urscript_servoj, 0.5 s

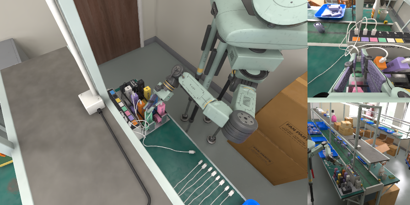R joints 18 107 84 133 123 93 -105, 367 -491 206, 49 -60 -63, -75 -66 3, 11. Torso joints 620. Base. Camera 831 -431 928, -57 -4 -82, -8 100 0
servoj([0.3147, 1.8643, 1.4679, 2.3165, 2.1549, 1.6286, -1.8247])
rq_move(232)
set_torso([0.620])
set_base([0.000, 0.000, 0.0000])

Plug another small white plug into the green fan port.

servoj([0.3140, 1.8561, 1.4811, 2.3159, 2.1556, 1.6217, -1.8245])
rq_move(255)
set_base([0.000, 0.000, -0.0001])
